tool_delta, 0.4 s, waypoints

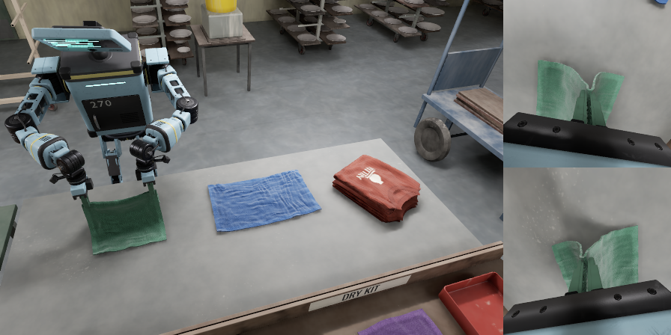R -637 1043 944, 3 100 -9, -31 9 95, 5. L -394 1043 1024, 3 100 -8, 31 -8 -95, 4. Base. Camera 2004, 2 66 75, 100 -3 0

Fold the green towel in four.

R501482447500500500501 L499517447499500500496 B500500500
